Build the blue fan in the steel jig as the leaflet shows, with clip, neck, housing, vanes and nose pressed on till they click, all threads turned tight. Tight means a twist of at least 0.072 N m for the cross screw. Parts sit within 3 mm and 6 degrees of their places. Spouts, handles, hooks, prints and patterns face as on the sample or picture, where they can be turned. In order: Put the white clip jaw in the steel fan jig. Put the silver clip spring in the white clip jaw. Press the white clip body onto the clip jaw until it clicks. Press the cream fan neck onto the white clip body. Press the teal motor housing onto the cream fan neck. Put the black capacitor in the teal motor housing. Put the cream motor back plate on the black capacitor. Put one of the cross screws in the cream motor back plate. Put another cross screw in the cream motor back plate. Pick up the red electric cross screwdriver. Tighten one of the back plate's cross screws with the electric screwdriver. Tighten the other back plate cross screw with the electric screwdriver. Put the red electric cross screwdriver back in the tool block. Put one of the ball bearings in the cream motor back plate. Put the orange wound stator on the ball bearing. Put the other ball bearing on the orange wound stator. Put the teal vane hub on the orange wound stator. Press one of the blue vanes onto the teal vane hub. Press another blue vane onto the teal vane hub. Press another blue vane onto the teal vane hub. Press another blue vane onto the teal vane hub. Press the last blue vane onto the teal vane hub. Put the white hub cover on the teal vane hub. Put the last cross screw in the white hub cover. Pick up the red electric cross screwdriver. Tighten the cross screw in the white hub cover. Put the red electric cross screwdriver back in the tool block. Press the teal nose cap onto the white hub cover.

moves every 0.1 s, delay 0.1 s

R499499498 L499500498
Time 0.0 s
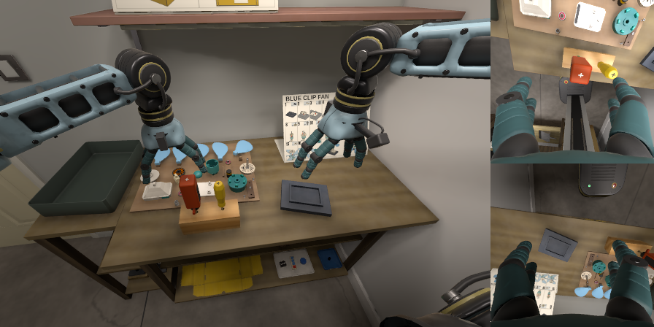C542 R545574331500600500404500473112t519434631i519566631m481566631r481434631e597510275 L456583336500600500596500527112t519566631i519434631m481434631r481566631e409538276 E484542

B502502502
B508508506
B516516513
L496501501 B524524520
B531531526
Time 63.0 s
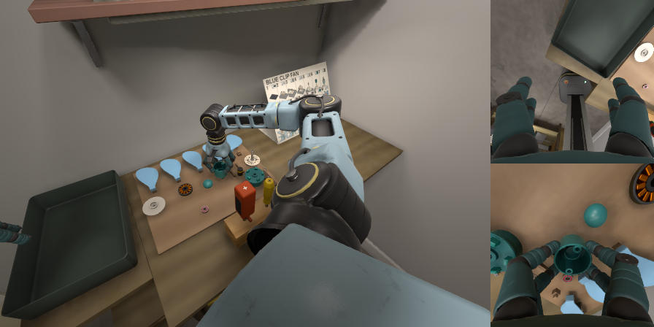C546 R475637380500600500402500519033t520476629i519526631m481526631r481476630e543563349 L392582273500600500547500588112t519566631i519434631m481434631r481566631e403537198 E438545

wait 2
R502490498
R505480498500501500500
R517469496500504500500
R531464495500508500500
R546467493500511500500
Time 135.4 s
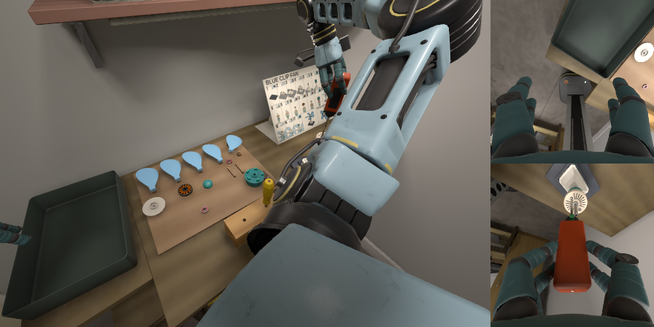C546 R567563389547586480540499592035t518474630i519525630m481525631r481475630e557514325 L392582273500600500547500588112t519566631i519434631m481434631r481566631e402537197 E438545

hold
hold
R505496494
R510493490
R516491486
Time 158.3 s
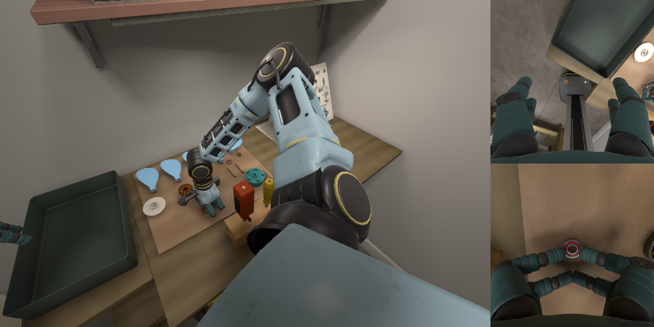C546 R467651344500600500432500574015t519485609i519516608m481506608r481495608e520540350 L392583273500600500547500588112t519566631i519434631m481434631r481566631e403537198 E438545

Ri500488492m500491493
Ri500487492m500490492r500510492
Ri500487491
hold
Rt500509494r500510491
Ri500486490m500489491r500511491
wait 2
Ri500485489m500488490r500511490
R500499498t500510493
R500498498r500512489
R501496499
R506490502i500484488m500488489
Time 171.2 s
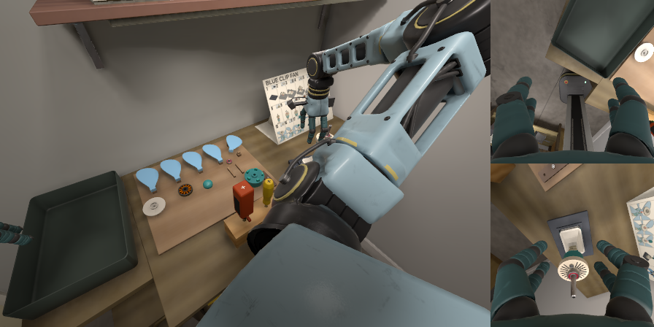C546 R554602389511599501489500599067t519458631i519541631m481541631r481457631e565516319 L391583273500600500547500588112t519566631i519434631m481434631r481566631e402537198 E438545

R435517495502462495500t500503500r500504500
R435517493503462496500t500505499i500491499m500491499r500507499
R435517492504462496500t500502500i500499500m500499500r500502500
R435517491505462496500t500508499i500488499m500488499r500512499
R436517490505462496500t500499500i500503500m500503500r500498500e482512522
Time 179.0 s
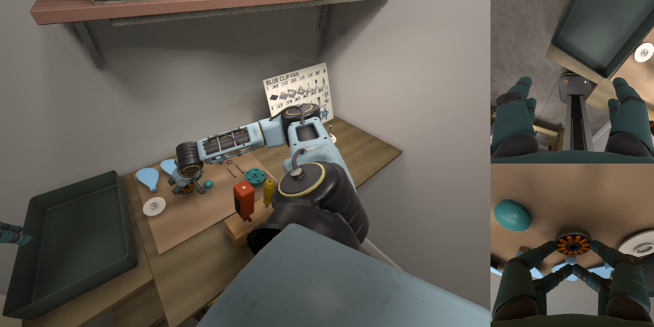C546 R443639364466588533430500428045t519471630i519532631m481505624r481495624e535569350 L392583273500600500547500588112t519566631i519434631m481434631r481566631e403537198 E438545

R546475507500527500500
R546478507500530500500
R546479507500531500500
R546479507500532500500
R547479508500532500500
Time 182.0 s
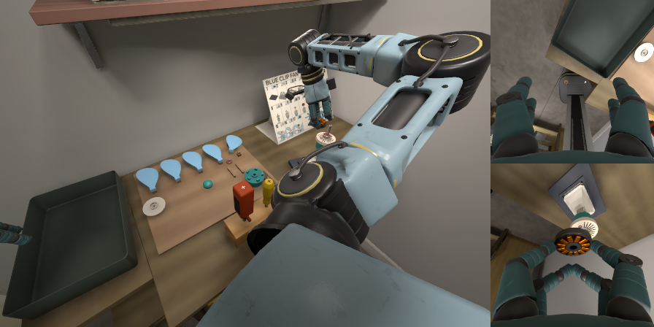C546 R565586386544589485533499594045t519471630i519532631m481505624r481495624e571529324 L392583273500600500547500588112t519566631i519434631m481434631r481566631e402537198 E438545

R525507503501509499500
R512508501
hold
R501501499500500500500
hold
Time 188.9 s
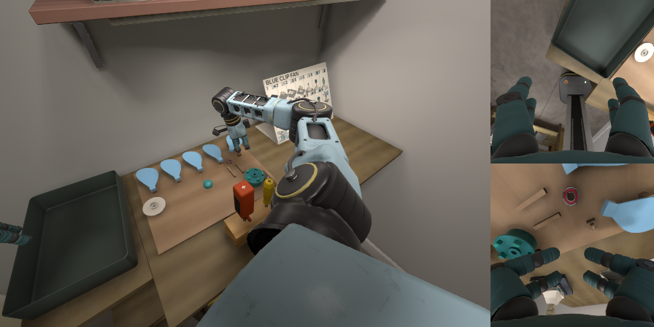C546 R495633402528596503486501599028t519478609i519522609m481523609r481478609e536568349 L392582273500600500547500588112t519566631i519434631m481434631r481566631e402537198 E438545

R483529496500495502500
R494518498
hold
hold
hold
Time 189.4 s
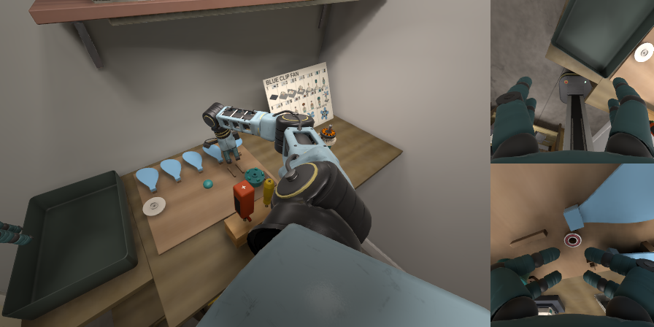C546 R487644401526596505479501598029t519478609i519522609m481523609r481478609e530575349 L392582273500600500547500588112t519566631i519434631m481434631r481566631e402537198 E438545

R501504499
R501510499501500500500
R501513499
R501510499
R501506499
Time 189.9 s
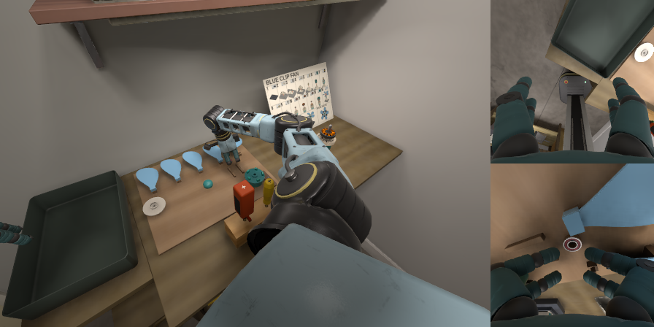C546 R487647401526596505479500598029t519478609i519522609m481523609r481478609e529576349 L392582273500600500547500588112t519566631i519434631m481434631r481566631e402537198 E438545

hold
hold
hold
Rt500505500i500495500m500495500r500505500
hold
Rt500505500m500495500r500505500
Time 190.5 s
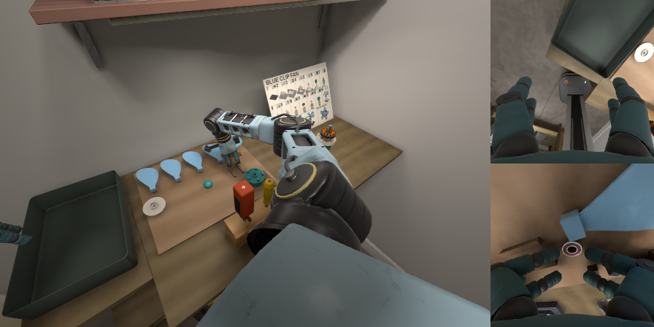C546 R487649401526596506479500598027t519478609i519522609m481522609r481478609e529577348 L392582273500600500547500588112t519566631i519434631m481434631r481566631e402537198 E438545

Rt500505500i500495500m500495500r500505500
Rt500505500i500495500m500495500r500505500
Rt500501500i500495500m500495500r500505500
Ri500500501m500495500r500505500
Ri500500499m500495500r500505500
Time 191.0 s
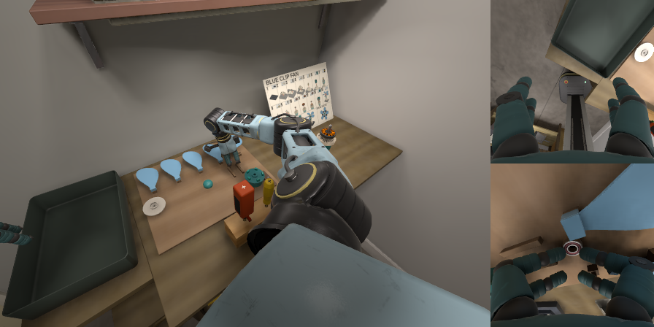C546 R487649401526597506479500598015t519485610i519516609m481514609r481486609e529577349 L392582273500600500547500588112t519566631i519434631m481434631r481566631e402537198 E438545

Rm500495500r500505500
Ri500501500m500495500r500505500
Rm500495500r500505500
Rm500495500r500505500
Rt500504498i500495497m500496497r500503497
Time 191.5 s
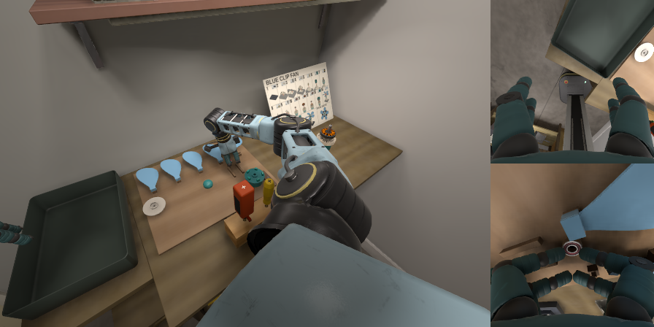C546 R487649401526597506479500598015t519484609i519516609m481508609r481493609e529577349 L392582273500600500547500588112t519566631i519434631m481434631r481566631e402537198 E438545

Rt500506496i500492495m500494494r500506494
Ri500491495
Rt500506497r500505496
hold
Rm500495497
Rt500506496m500494496r500506496
Rt500506497m500495497r500505497
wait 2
Rt500507495i500489493m500493494r500507494
R500499499t500508494i500487492m500491493r500509493
R500498499t500509494i500486491m500490492r500510492
R501496499t500508494i500487491m500491493r500509493
R506490498t500505497i500491495m500495497r500504497
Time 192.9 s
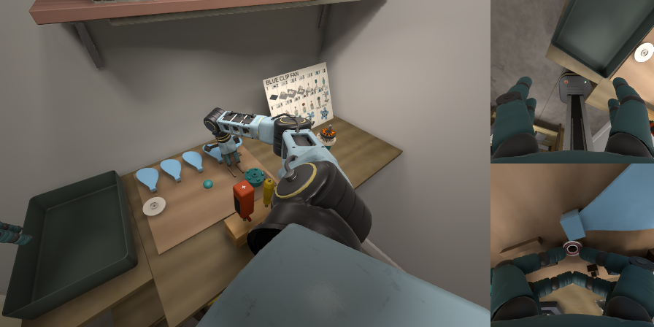C546 R487649401526596506479500598015t519485609i519516609m481505607r481495607e529577348 L392582273500600500547500588112t519566631i519434631m481434631r481566631e402537198 E438545

R514483496500501500500
R528474494500504500500
R541468493500508501500i500491494
R550464492500511500500t500506496i500489493m500494495r500506495
R555462491500513500500t500507495i500488491m500492493r500508494
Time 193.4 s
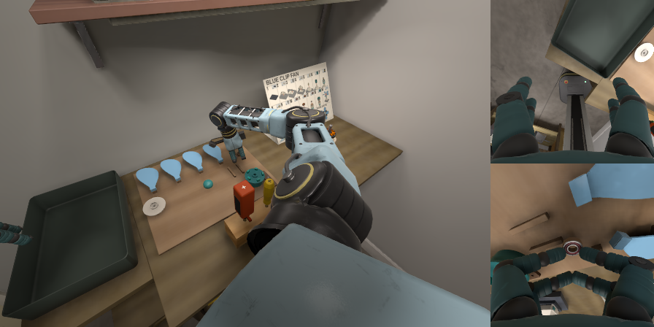C546 R495642400526597505482499598015t519485609i519516610m481506608r481494608e538570349 L392582273500600500547500588112t519566631i519434631m481434631r481566631e403537198 E438545

R556461490499514500500t500508495i500486490m500491493r500509493
R557461490499515500500t500509494i500485489m500490492r500510492e534448485
R557460490499515500500t500510493i500483487m500489491r500511491
R557461490499515500500t500511492i500483486m500488490r500512490
R558461490499515500500
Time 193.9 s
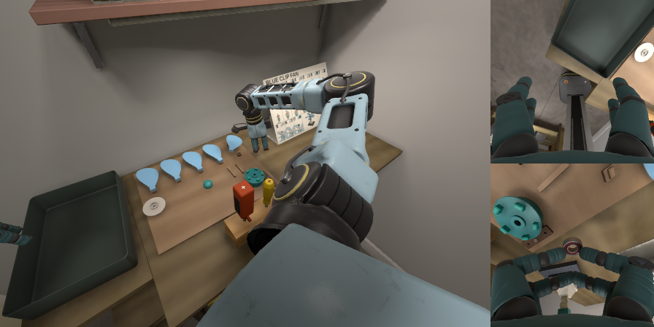C546 R518626396526597500502499600015t519485609i519516610m481505607r481495607e554548343 L392583273500600500547500588112t519566631i519434631m481434631r481566631e402537198 E438545

R558461490500514500500
R558461490500514500500
R557461490500514500500
R557461491499515500500
R557461491499515499500
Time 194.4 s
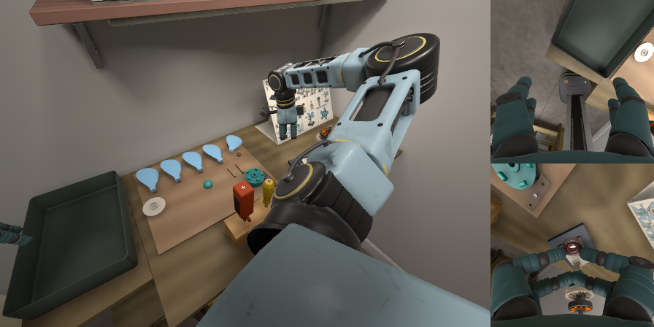C546 R543609392525597495523499597015t519485609i519516610m481505607r481495607e565531331 L392583273500600500547500588112t519566631i519434631m481434631r481566631e402537198 E438545

R557462490499515499500
R557463490500514499500
R554469490500512500500
R549477491500510500500
R536491493500507499500
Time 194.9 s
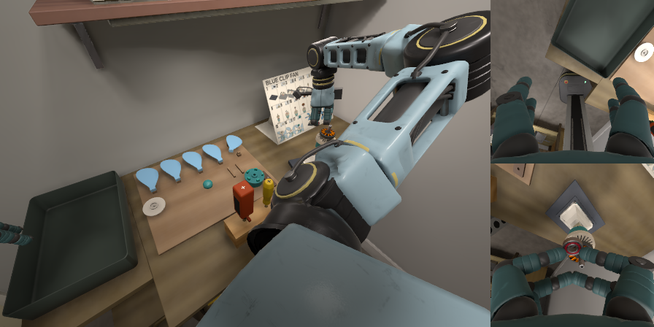C546 R567594389523597489543500590015t519485609i519516610m481505607r481495607e570524321 L392583273500600500547500588112t519566631i519434631m481434631r481566631e402537198 E438545

R523503495
R512507497t500509494i500484488m500490492r500510492
Rt500506497i500488492m500494496r500506496
R501501499500500500500t500505498i500490493m500496497r500504497
R500499499
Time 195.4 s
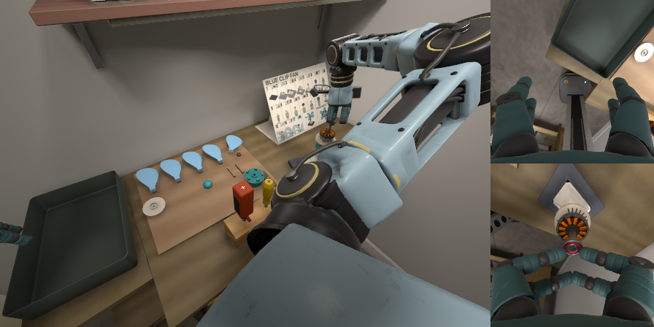C546 R577593387523597488549500587015t519485609i519516610m481505608r481495607e572524319 L391583273500600500547500588112t519566631i519434631m481434631r481566631e402537198 E438545

Rt500505497
Ri500491494
R500502499
R500504499
R500504499
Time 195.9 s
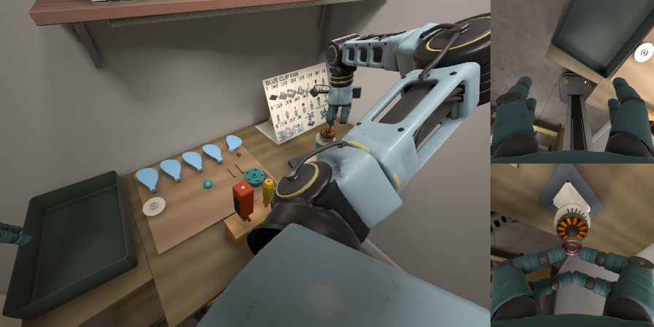C546 R577593387523597488549500587015t519485610i519515609m481506608r481494608e572525319 L391583273500600500547500588112t519566631i519434631m481434631r481566631e402537198 E438545

R500503499
R500503498
hold
R501501498
R501501499t500507495i500490493m500493495r500506495
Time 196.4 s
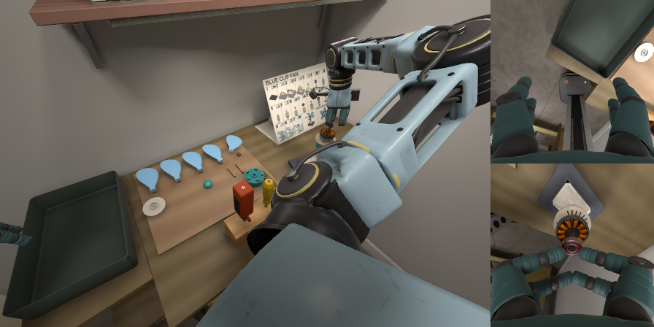C546 R577595387523597488549500587015t519485610i519515609m481506608r481494608e572525319 L391583273500600500547500588112t519566631i519434631m481434631r481566631e402537198 E438545

Ri500491494m500494496r500506496
Ri500489493m500493495r500507495
Rt500508494i500487491m500492493r500508493
Rt500510493i500485489m500490491r500510491
Ri500484488m500488490r500511491
R500502498t500511492i500483487m500488490r500512490
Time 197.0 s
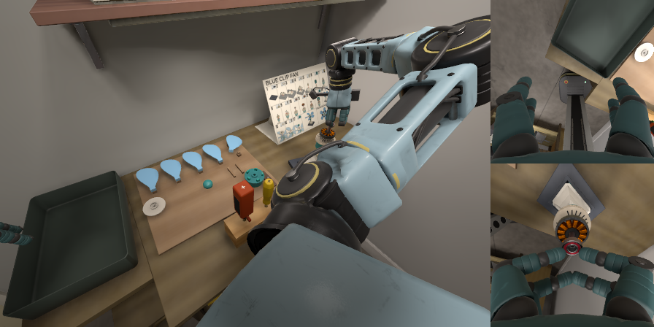C546 R577595388523597488549500587015t519485609i519516609m481505607r481495607e572525320 L391583273500600500547500588112t519566631i519434631m481434631r481566631e402537198 E438545

R500504498
R501506498
R501507499
R501508499
R500509499
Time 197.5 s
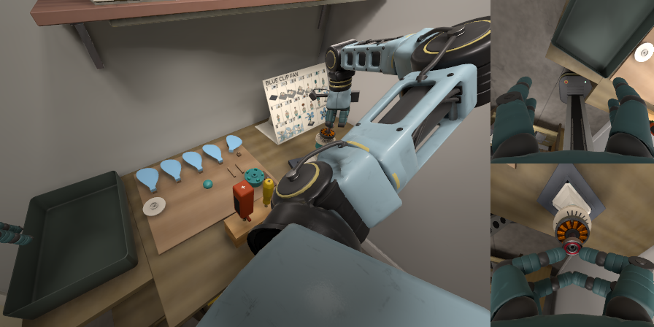C546 R577596388523597488549499587015t519485609i519516609m481505607r481495607e572526320 L391583273500600500547500588112t519566631i519434631m481434631r481566631e402537198 E438545

R500509499
R500509499
R500509499
R500510499
R501510499
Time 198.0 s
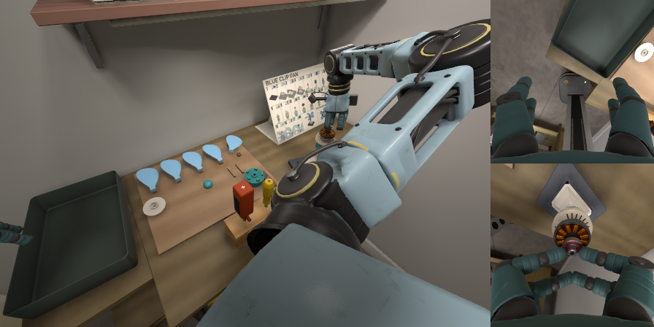C546 R577599388522597488549499587015t519485609i519516609m481505607r481495607e572526321 L392583274500600500547500588112t519566631i519434631m481434631r481566631e402537198 E438545

R501509499
R501509499
R500508499
R500508498
R501510499499500499500
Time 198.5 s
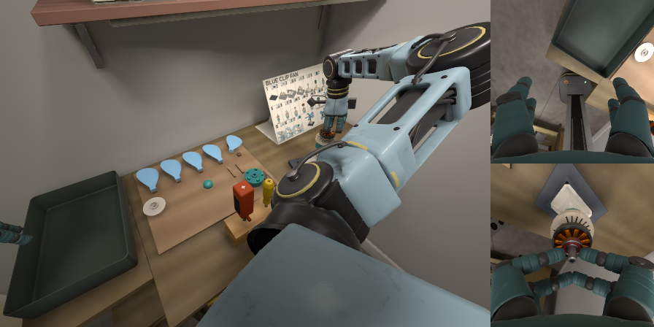C545 R577602388522597488549499587015t519485609i519516609m481505607r481495607e572527321 L392583274500600500547500588112t519566631i519434631m481434631r481566631e402537199 E438545

R501511499
R501512500
R501514500
R501515500i500483490
R501501501499500500500
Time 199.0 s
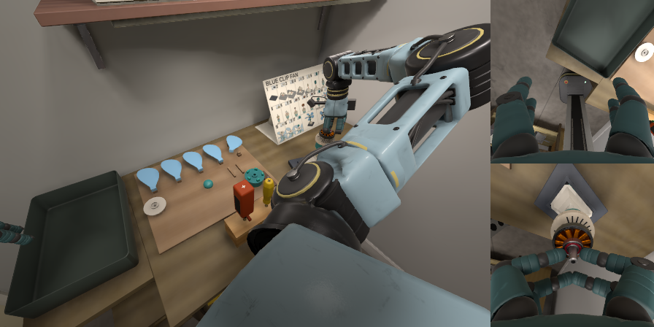C545 R577602388522597489549499587015t519485607i519516607m481505607r481495607e573528322 L392583274500600500547500588112t519566631i519434631m481434631r481566631e403538200 E438545

hold
hold
hold
hold
hold
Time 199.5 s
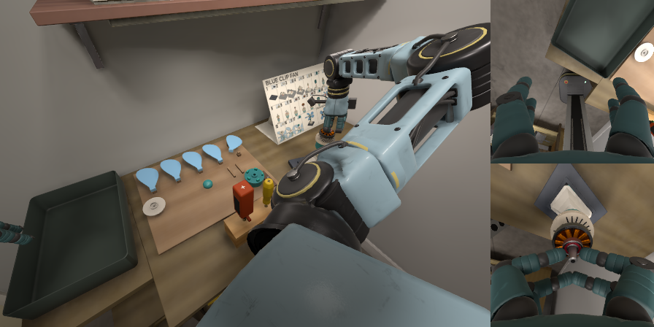C546 R577602388521597489549499587015t519485608i519516608m481505607r481495607e572527321 L392583274500600500547500588112t519566631i519434631m481434631r481566631e402537199 E438545

R500501499499500498500i500485489m500489491r500510491
R500500499t500505497i500493496m500495496r500505496
Rt500499500i500501500m500501500r500499500
R500499499t500497500i500503500m500503500r500497500
Rt500495500i500505500m500504500r500496500
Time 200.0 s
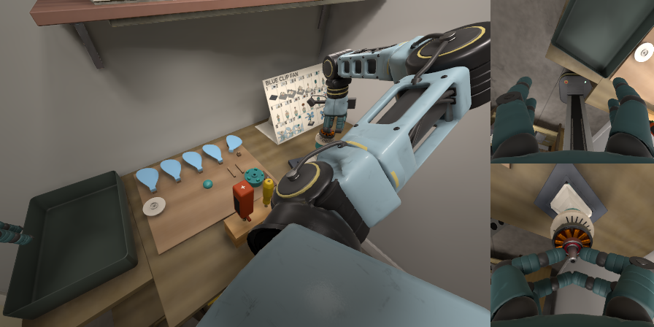C546 R577602388523597488549499587015t519485608i519516608m481506608r481494607e572527321 L391583274500600500547500588112t519566631i519434631m481434631r481566631e402537198 E438545

Rt500489502i500510502m500516501r500484501
R501498498t500492501i500506500m500516501r500484501
Rt500496500i500504500r500487501
R501497498i500501500r500493501
R501495498
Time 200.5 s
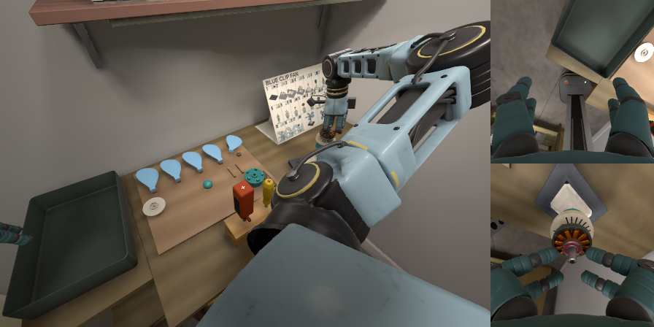C546 R577601387523597488549499587033t519475609i519524609m481521609r481479609e572527321 L391583273500600500547500588112t519566631i519434631m481434631r481566631e402537198 E438545

R500491499
R500487499
R500482499
R501479498t500500501
R500483498
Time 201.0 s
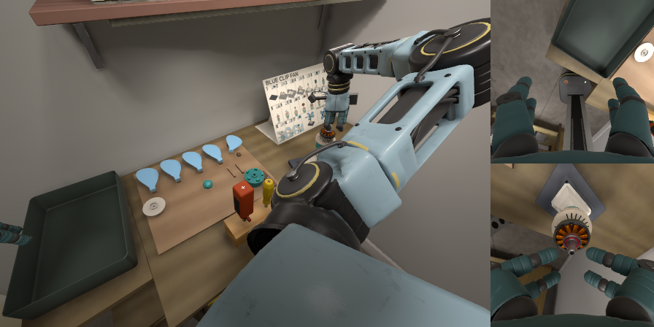C546 R577597387523596488549499587032t519476609i519524609m481524609r481476609e572526320 L391583273500600500547500588112t519566631i519434631m481434631r481566631e402537198 E438545

hold
hold
hold
hold
hold
Rm500501501
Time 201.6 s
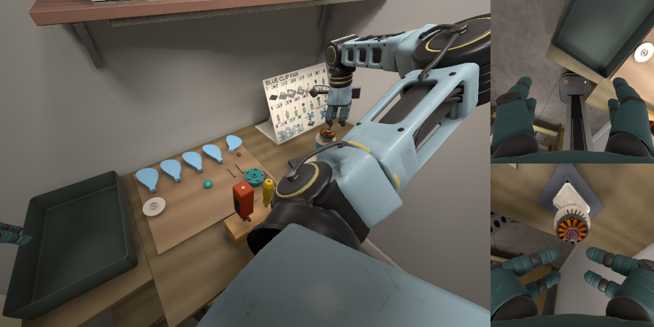C546 R577593387523596488549499587033t519476610i519524609m481524609r481476609e572525319 L391583273500600500547500588112t519566631i519434631m481434631r481566631e402537198 E438545

Rt500495507i500505507m500506508r500495507
Rt500483517i500518518m500518518r500482518
Rt500469520i500533521m500533521r500467521
Rt500466515i500533516m500533516r500467516
Ri500527507m500527507r500472507
Rt500487501i500515501m500515501r500485501
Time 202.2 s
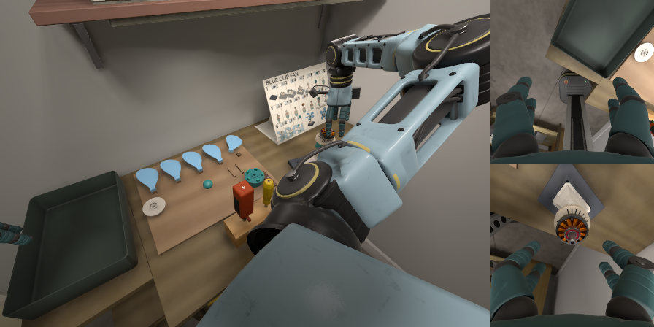C546 R577593387523596488549499587098t519442631i519556631m481556631r481445631e572525319 L391583273500600500547500588112t519566631i519434631m481434631r481566631e402537198 E438545

hold
hold
R493496500500499500500t500505500i500494500m500494500r500506500
R484495501500497501500t500512500i500488500m500488500r500512500
R468501503501490502500i500488500m500488500
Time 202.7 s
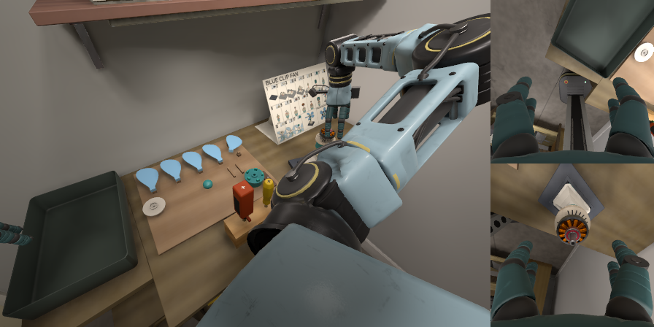C546 R575593388523597488548499588110t519437632i519563631m481563631r481437631e572525319 L391583273500600500547500588112t519566631i519434631m481434631r481566631e402537198 E438545

R453511504502483504500t500510499i500489499m500489499r500511499
R441522504502477506500t500505500i500497500m500497500r500503500
R433528503502473507500t500506500i500490501m500490501r500510501
R430532499501471508500i500495500m500496500r500504500
R429533493501470509500t500504500
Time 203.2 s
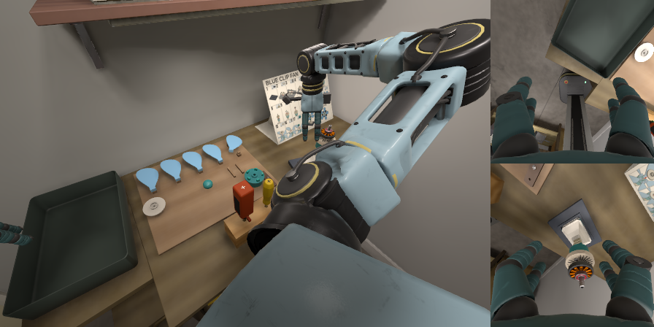C546 R553600390519598496521500598083t519450632i519550632m481550632r481451632e571527322 L391583273500600500547500588112t519566631i519434631m481434631r481566631e402537198 E438545

R431534485500470509500t500504500i500494500m500494500r500506500
R432534477500470509500t500514499i500480499m500479499r500520499
R435534470499470509500t500504500i500493500m500493500r500507500
R438535466498471509500t500497499i500505499m500504499r500495499
R447538467497473508500t500492500
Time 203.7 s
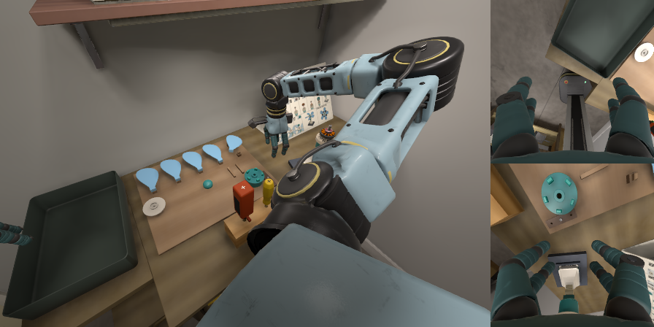C546 R521617381507600502472500596063t519458631i519538631m481538631r481462631e568534330 L392583273500600500547500588112t519566631i519434631m481434631r481566631e402537198 E438545

R456540472497476507500i500509500
R471537480498483505500r500496500
R484530488499490503500m500502500
R494518494
hold
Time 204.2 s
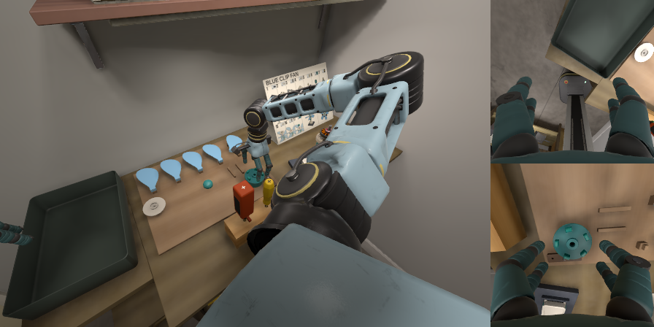C546 R508631374501600500451501587078t519453631i519547631m481546631r481453631e564539335 L392583273500600500547500588112t519566631i519434631m481434631r481566631e402537198 E438545

hold
hold
hold
R501507499
R500515500
R500520499
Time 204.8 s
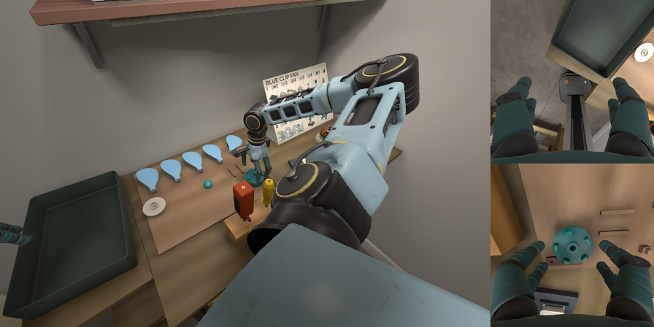C546 R508633374500600500450500587078t519453631i519547631m481547631r481453631e563540336 L392583273500600500547500588112t519566631i519434631m481434631r481566631e402537198 E438545

R500519499
R500515499
R500511499
R501506499
hold
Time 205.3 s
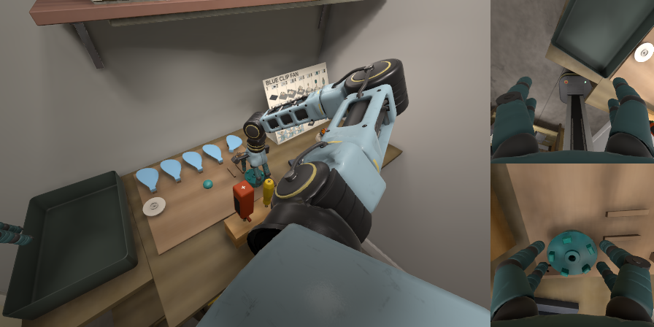C546 R508641374500600500450501587078t519453631i519547631m481547631r481453631e561543338 L392583273500600500547500588112t519566631i519434631m481434631r481566631e402537198 E438545

hold
hold
Rt500512500i500489500m500488500r500512500
hold
Ri500489500r500511500
Rt500503500i500491500m500492500r500508500
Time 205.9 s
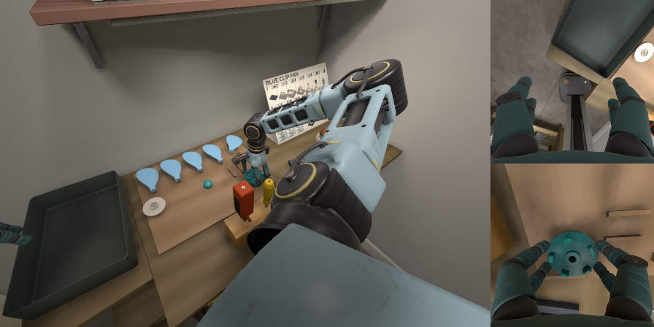C546 R508641374500600500450500587065t519461631i519542631m481540631r481459631e561543339 L392583273500600500547500588112t519566631i519434631m481434631r481566631e402537198 E438545

Rt500512498i500478497m500479497r500521497
Rt500520496i500465492m500466492r500533492
Rt500521496r500534492
Rm500467492
hold
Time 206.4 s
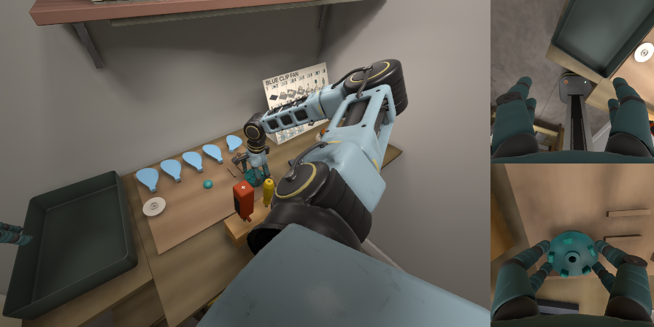C546 R508641374500600500450500587061t520462631i519540631m481539631r481461631e561543339 L392583273500600500547500588112t519566631i519434631m481434631r481566631e402537198 E438545

hold
R501490499500501500500
R502478499500502500500
R506462500501507500500
R512451501501512500500
R521445504500518500500
R531445506500521500500
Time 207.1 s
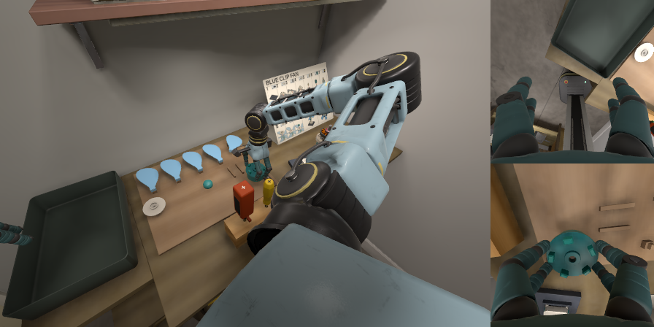C546 R510631374500600500456500590061t520462631i519540631m481539631r481461631e564538335 L392583273500600500547500588112t519566631i519434631m481434631r481566631e402537198 E438545

R540450509500522500500
R547454511500522500500
R551458512500522500500
R553460512500522500500
R553462512500522500500
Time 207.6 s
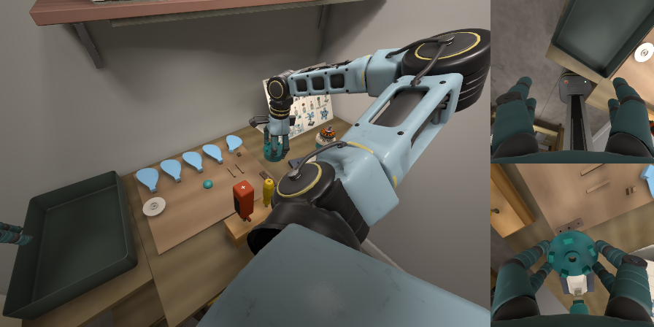C546 R529608379500600501491499600061t520462631i519540631m481538631r481461631e573527319 L392583273500600500547500588112t519566631i519434631m481434631r481566631e402537198 E438545

R553462512500522500500
R553462512500522499500
R554462512500522499500
R554462513500522499500
R553464512500522499500
